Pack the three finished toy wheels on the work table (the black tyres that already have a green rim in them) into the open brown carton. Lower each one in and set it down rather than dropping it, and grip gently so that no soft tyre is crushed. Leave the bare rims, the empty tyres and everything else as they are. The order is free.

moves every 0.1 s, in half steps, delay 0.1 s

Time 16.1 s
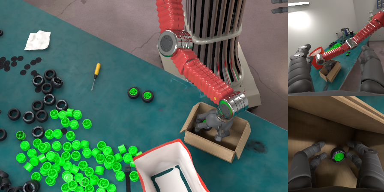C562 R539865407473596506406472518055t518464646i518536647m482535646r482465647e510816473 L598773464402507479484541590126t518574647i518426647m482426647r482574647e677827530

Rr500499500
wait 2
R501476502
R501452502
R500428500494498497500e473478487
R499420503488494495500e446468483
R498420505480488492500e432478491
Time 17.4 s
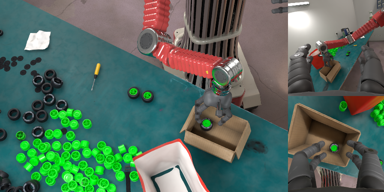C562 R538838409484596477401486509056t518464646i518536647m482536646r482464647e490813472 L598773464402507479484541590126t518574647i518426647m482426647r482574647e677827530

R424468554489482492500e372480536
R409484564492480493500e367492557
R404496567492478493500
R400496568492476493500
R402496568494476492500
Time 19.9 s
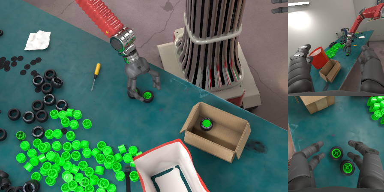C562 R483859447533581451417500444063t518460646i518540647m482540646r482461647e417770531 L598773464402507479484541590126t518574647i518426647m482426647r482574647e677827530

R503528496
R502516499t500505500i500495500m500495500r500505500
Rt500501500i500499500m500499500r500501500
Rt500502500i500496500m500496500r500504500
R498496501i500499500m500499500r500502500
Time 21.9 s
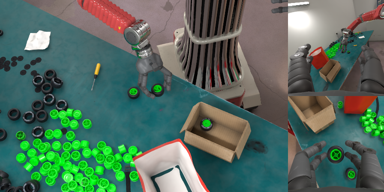C562 R495839437526581447410500457048t518468646i518532646m482532647r482467647e420783523 L598773464402507479484541590126t518574647i518426647m482426647r482574647e677827530

R582468441498520501500e577598398
R584472440498520501500
R584480440498518501500
R584486440500516500500r500503499
R585488439500514500500
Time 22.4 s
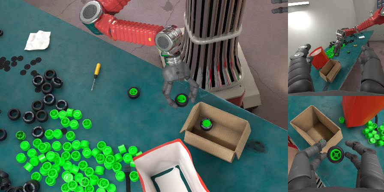C562 R517831420516581443404500473048t518468646i518532646m482532647r482467647e441807497 L598773464402507479484541590126t518574647i518426647m482426647r482574647e677827530

R582492441497512499500
R578496443497512499500m500497499e592508442
R570498449498510501500e581500453
R555498462498506501500
R535500477
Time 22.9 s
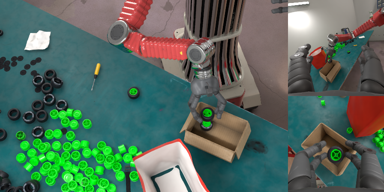C562 R537830405510581442401500484048t518468646i518532646m482532647r482468646e466812479 L598773464402507479484541590126t518574647i518426647m482426647r482574647e677827530

Rr500503500
R502496499
hold
R499498503500502500500
R499498503
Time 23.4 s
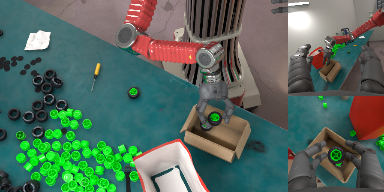C562 R542831401509580441401500485048t518468646i518532646m482532646r482468647e472812477 L598773464402507479484541590126t518574647i518426647m482426647r482574647e677827530

hold
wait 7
Rr500504500
hold
R501500502502500499500
R502514499511502494500m500497500
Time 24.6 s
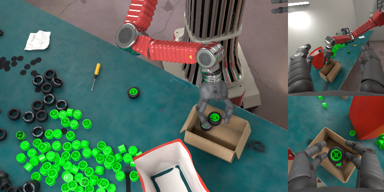C562 R542831402508581441401500486048t518468646i518532646m482532646r482468647e472812477 L598773464402507479484541590126t518574647i518426647m482426647r482574647e677827530

R505530497521504489500
R506538494527504488500
R507538496529504487500
R505534497527506488500
R504532500524504490500r500503499
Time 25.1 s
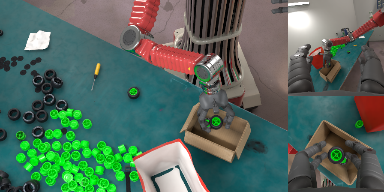C562 R544840401515590459401512491048t518468646i518532646m482532647r482468647e476813476 L598773464402507479484541590126t518574647i518426647m482426647r482574647e677827530

R503520501512502493500
hold
hold
R500494500500500500500
R500496500r500502499
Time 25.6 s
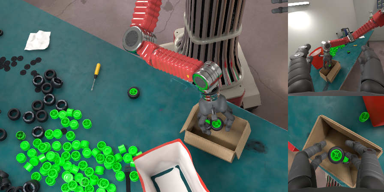C562 R544844401518592466402517493048t518468646i518532646m482532647r482469647e478815476 L598773464402507479484541590126t518574647i518426647m482426647r482574647e677827530

hold
hold
Rm500496499
Rr500503500
R507508501505502497500
R517524498517504493500
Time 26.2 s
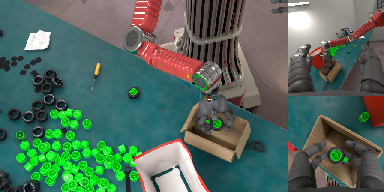C562 R544844401518592467402517493048t518468646i518532646m482532646r482468646e478815476 L598773464402507479484541590126t518574647i518426647m482426647r482574647e677827530

R525538496526504489500m500497500r500503500
R526542493529506487500
R522548495526506489500
R520552499516504492500e528504494
R512546501507500496500r500504500
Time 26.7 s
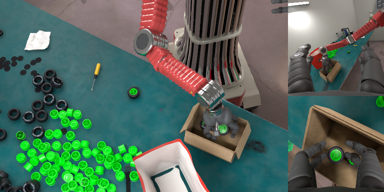C562 R551856400526596487404527503048t518468646i518532646m482532647r482468647e488815474 L598773464402507479484541590126t518574647i518426647m482426647r482574647e677827530

R503534501
R501524502
R501520502i500501500m500498499r500503499
R501512502t500496500i500504500m500502499r500499499
R498502501m500503499r500498499
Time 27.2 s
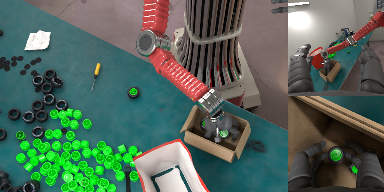C562 R552864400527596488404527503048t518468646i518532646m482532647r482468647e491817474 L598773464402507479484541590126t518574647i518426647m482426647r482574647e677827530

Rm500503500r500497500
Rm500503500
Rr500498500
hold
Rr500499500
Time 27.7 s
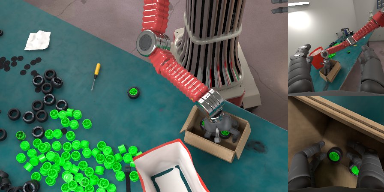C562 R552865400527596488404527503055t518464646i518535646m482536646r482464646e490818474 L598773464402507479484541590126t518574647i518426647m482426647r482574647e677827530

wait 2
R499484503
R499464503
R501440502498500501500
R501422502494500501500
R502412504485498506500
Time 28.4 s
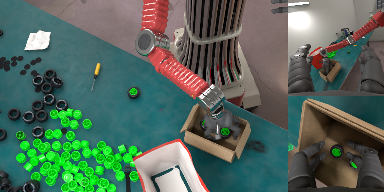C562 R552856400526596487404527503055t518464646i518536646m482536646r482464646e490816473 L598773464402507479484541590126t518574647i518426647m482426647r482574647e677827530

R499412507474496511500i500501500r500499500
R494418514469494514500t500497500i500504500m500504500r500496500
R482424521469494514500e456484503
R457442534475500513500t500497500e440488511
R429460549485508510500
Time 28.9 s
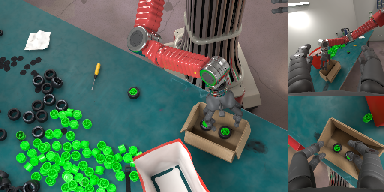C562 R549835402518592465402517494061t518461646i518538646m482539646r482461646e483811473 L598773464402507479484541590126t518574647i518426647m482426647r482574647e677827530

R411480558492512506500
R406492558496514505500
R404502562497516506500
R404506562495516507500
R404510562493518508500e410492561
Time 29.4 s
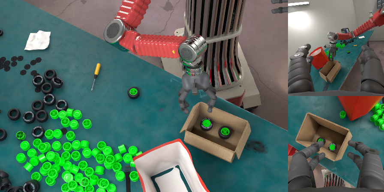C562 R525832417507590457401510505062t518461646i518539646m482540646r482461646e461812483 L598773464402507479484540590126t518574647i518426647m482426647r482574647e677827530

R406514561492518506500e413486566
R407518560494518506500
R408522562495518507500
R409524559493518508500
R409528559493518508500
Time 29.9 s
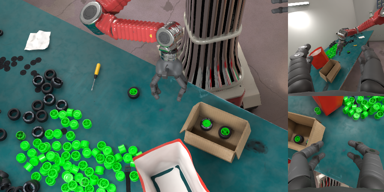C562 R500837433494586450402505520062t518461646i518539646m482540646r482461646e438809501 L598773464402507479484541590126t518574647i518426647m482426647r482574647e677827530

R425526551494514506500
R451518535497508504500
R465514523499506503500
R469512519499506503500
R470512520496506502500e482478530
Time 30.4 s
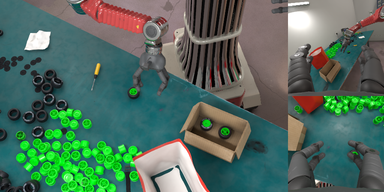C562 R485843443485584447405502530062t518461646i518539646m482540646r482461646e424797517 L598773464402507479484541590126t518574647i518426647m482426647r482574647e677827530

R470512520496506502500e486492533
R470512520e489502535
R470512520499504503500e489506535
R470512520499504503500e491506534
R472512519498504501500e493504533
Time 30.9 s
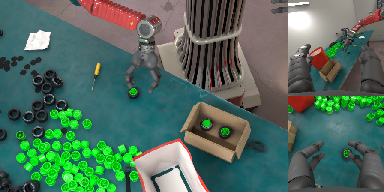C562 R477847448482582446406501534062t518461646i518539646m482540646r482461646e421794526 L598773464402507479484541590126t518574647i518426647m482426647r482574647e677827530

R472514519498504501500e493510538
R473514521499504503500e495524541
R468516521497504504500e500544552
R470514520497504504500e505550552
R481506512498504501500
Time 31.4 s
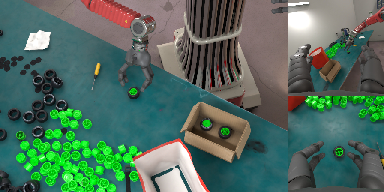C562 R469851452479581445407500537062t518461646i518539646m482540646r482461646e419800537 L598773464402507479484541590126t518574647i518426647m482426647r482574647e677827530

hold
hold
hold
R496520497e507522505
R494542494e516548514
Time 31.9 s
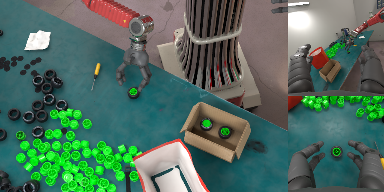C562 R468852453478581445407500538062t518461646i518539646m482540646r482461646e420804541 L598773464402507479484541590126t518574647i518426647m482426647r482574647e677827530

R495550491e523562517
R496546493t500502500i500498500m500498500r500502500e525562518
R497540495t500505500i500495500m500495500r500505500e528560519
R497528495e528554519
R499514498t500505500i500495500m500495500r500505500e520532512
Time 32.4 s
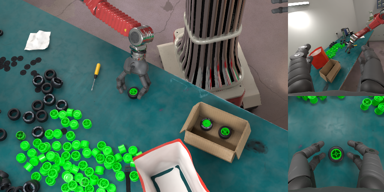C562 R466864451478581446407500538057t518463646i518537646m482537646r482463646e425818545 L598773464402507479484541590126t518574647i518426647m482426647r482574647e677827530

Rt500501500i500499500m500499500r500501500e507512505
R501498502t500502500i500496500m500497500r500504500
Ri500499500m500499500r500501500
Ri500498500m500498500r500502500
Rt500503500i500497500m500497500r500503500
R500494500t500501500i500499500m500499500r500501500
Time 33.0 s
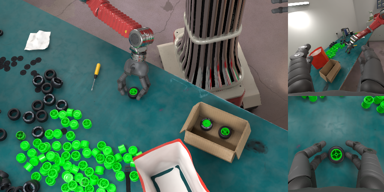C562 R466866451478581445407500538049t518467646i518533646m482533646r482467647e428822547 L598773464402507479484541590126t518574647i518426647m482426647r482574647e677827530

R500480500t500502500i500497500m500497500r500504500e507510501
R500462500501498502500t500499500i500501500m500499500r500501500e515524503
R504444498m500499501r500501500e521534498
R511430494500496500500t500499500r500499500e515520481
R526420482500492500500m500498500
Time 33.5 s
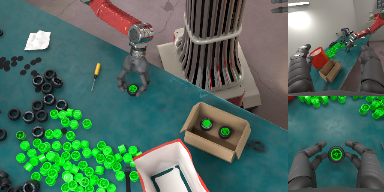C562 R467857450478581445407500537047t518468646i518532646m482533647r482468647e430826547 L598773464402507479484541590126t518574647i518426647m482426647r482574647e677827530

R543418470500488500500m500498500
R558430460500488500500r500501500
R567448456500488500500m500498500e518486405
R571460451500488500500e528490404
R578464447499486498500e545504406
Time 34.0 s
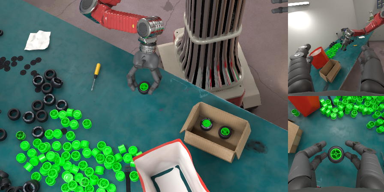C562 R481840441484581444404499527048t518468646i518532646m482532647r482467647e433824527 L598773464402507479484541590126t518574647i518426647m482426647r482574647e677827530

R582468445499486498500
R587468443499486498500m500499499
R587472443497484499500r500502499
R587478443497484499500
R587480443500486500500
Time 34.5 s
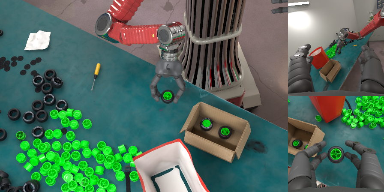C562 R503833426491581442401500514048t518468646i518532646m482532646r482468647e449827503 L598773464402507479484541590126t518574647i518426647m482426647r482574647e677827530

R588484444500486500500r500502500
R589488442499486498500m500498500e572492444
R589492442497488499500e570488449
R585494443497490499500e571488454
R581496448499490498500e568490462
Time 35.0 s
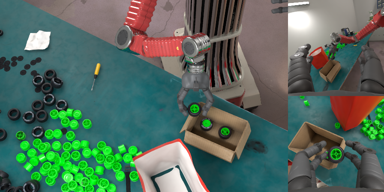C562 R527831410498581441400499503048t518468646i518532646m482532646r482468646e469826487 L598773464402507479484541590126t518574647i518426647m482426647r482574647e677827530

R568498457499492498500e559490471
R549498469e543492482
R527500483497498499500
R511498494
hold
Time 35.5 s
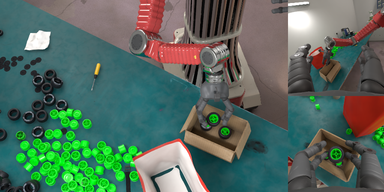C562 R541831401501581441400500498048t518468646i518532646m482532647r482468647e483823479 L598773464402507479484541590126t518574647i518426647m482426647r482574647e677827530

hold
hold
hold
hold
hold
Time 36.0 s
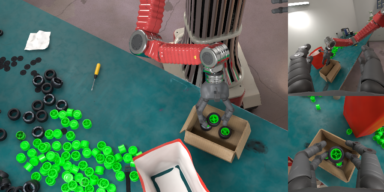C562 R541831401501580441400500498048t518468646i518532646m482532647r482468647e483823479 L598773464402507479484541590126t518574647i518426647m482426647r482574647e677827530

hold
hold
hold
hold
hold
Rr500503500
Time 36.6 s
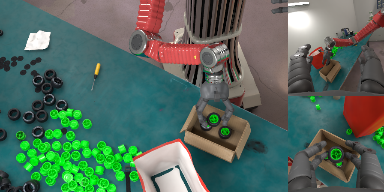C562 R541831401501580441400500498048t518468646i518532646m482532647r482468647e483823479 L598773464402507479484541590126t518574647i518426647m482426647r482574647e677827530

hold
hold
Rm500497500r500502500
hold
hold
hold
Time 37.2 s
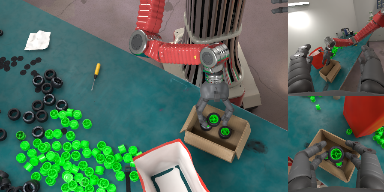C562 R541831401501580441400500498048t518468646i518532646m482532647r482468647e483823479 L598773464402507479484541590126t518574647i518426647m482426647r482574647e677827530

hold
hold
hold
hold
hold
Rr500502499
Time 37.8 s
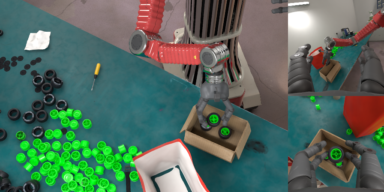C562 R541831401501580441400500498048t518468646i518532646m482532647r482468647e483823479 L598773464402507479484541590126t518574647i518426647m482426647r482574647e677827530

hold
hold
hold
hold
Rm500498499
hold
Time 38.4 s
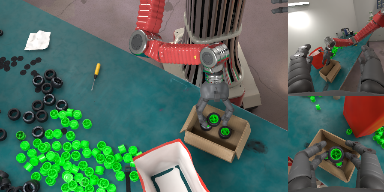C562 R541831401501580441400500498048t518468646i518532646m482532647r482468646e483823479 L598773464402507479484541590126t518574647i518426647m482426647r482574647e677827530

hold
Rr500503500
Rm500498500
hold
hold
hold
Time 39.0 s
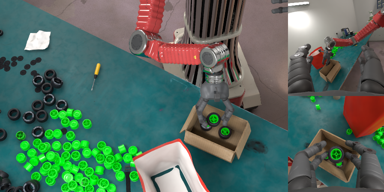C562 R541831401501580441400500498048t518468646i518532646m482532646r482468647e483823479 L598773464402507479484541590126t518574647i518426647m482426647r482574647e677827530

hold
hold
hold
Rr500502500
R502504499504504503500
R506520494508516507500
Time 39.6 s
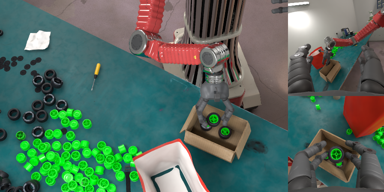C562 R541831401501580441400500498048t518468646i518532646m482532647r482468647e483823479 L598773464402507479484541590126t518574647i518426647m482426647r482574647e677827530

R511534492512524510500
R513536491515528512500
R511534492515530512500
R510532493513526511500r500502499
R509526495509520509500
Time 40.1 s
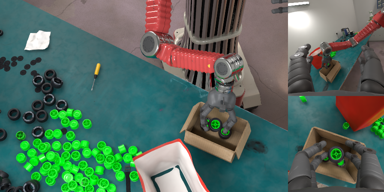C562 R542840399483586452402490518048t518468646i518532646m482532647r482468647e495822476 L598773464402507479484541590126t518574647i518426647m482426647r482574647e677827530

R504510498
hold
R497496504500500500500
Rm500497500r500502500
hold
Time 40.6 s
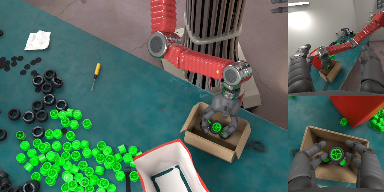C562 R543843398475587457405486526048t518468646i518532646m482532647r482468646e501821475 L598773464402507479484541590126t518574647i518426647m482426647r482574647e677827530

hold
hold
R496514497506510503500
R490532494511522508500
R489538492515528510500
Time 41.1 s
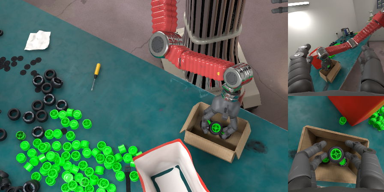C562 R542846398472588462406483530048t518468646i518532646m482531647r482468646e502820475 L598773464402507479484541590126t518574647i518426647m482426647r482574647e677827530

R489540492515528512500m500498500
R493544495512522510500
R495550498506514506500e521496500
R496542500
R496528500m500498499
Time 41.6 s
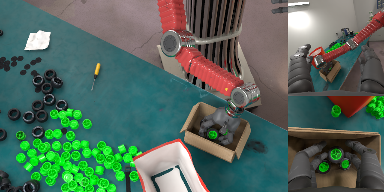C562 R540859397459588477416472546048t518468646i518532646m482532647r482468646e513817473 L598773464402507479484541590126t518574647i518426647m482426647r482574647e677827530

R499520503r500503500
R499516503t500498500i500502500m500500499r500501500
R501508502t500496500i500504500m500503499r500498500
Rm500504500r500497500
Rm500504500r500496500
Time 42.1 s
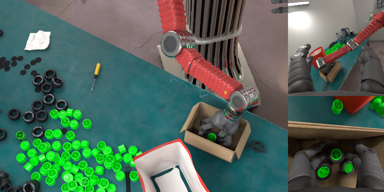C562 R540863397459588477415472546052t518465646i518534646m482533646r482467647e513818474 L598773464402507479484541590126t518574647i518426647m482426647r482574647e677827530

R498498501
R498498501
hold
hold
R501476502
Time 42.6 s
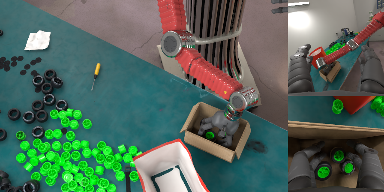C562 R540864397459588477415472546055t518464646i518536646m482536646r482464647e513819474 L598773464402507479484541590126t518574647i518426647m482426647r482574647e677827530

R501456502
R500436500499498498500
R498428501497496499500
R499420503493488495500
R499418507485478490500
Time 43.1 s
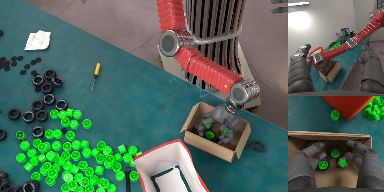C562 R540850396460588474414474544055t518464646i518536646m482536646r482464647e511816473 L598773464402507479484541590126t518574647i518426647m482426647r482574647e677827530

R496418514482474487500e436508502
R494424523483472489500t500498500i500502500m500502500r500498500
R493430533485470490500t500495500i500506500m500505500r500495500
R490440541488470490500t500491500i500509500m500508500r500491500
R488448545490470489500t500489500i500511500m500511500r500489500
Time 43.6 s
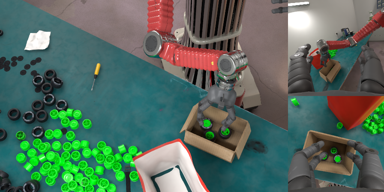C562 R539831401479586453403489523061t518461646i518539646m482539646r482461647e497818474 L598773464402507479484541590126t518574647i518426647m482426647r482574647e677827530

R487458548490470489500t500489500i500511500m500511500r500489500
R487464552490468489500i500508500r500492500e438516524
R486466555491468491500e439514526
R488468549492474493500e450510522
R491476539494482494500
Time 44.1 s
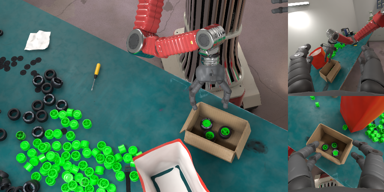C562 R537821414501582442400498495086t518449647i518551647m482551646r482449647e481822479 L598773464402507479484541590126t518574647i518426647m482426647r482574647e677827530

R496486522
hold
hold
hold
hold
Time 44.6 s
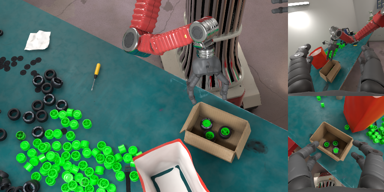C562 R536818418506581441400500490086t518449647i518551646m482551646r482449647e477823481 L598773464402507479484541590126t518574647i518426647m482426647r482574647e677827530

hold
hold
hold
hold
hold
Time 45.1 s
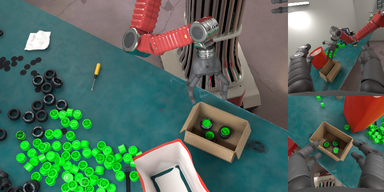C562 R536818418506581441400500490086t518449647i518551646m482551646r482449647e477823481 L598773464402507479484541590126t518574647i518426647m482426647r482574647e677827530

hold
